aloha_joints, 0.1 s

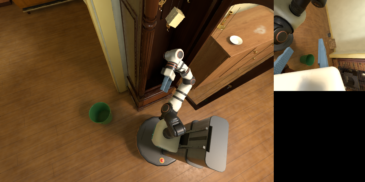R joints 41 117 93 7 100 -125, 180 -205 982, 5 92 -40, 30 37 88, 96. Torso joints 322. Camera 222 130 1630, 13 -38 -92, -94 -35 1
[0.716, 2.046, 1.624, 0.124, 1.750, -2.177, 1.00, 0.322]

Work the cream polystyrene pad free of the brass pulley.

[0.737, 1.999, 1.624, 0.210, 1.676, -2.075, 1.00, 0.322]
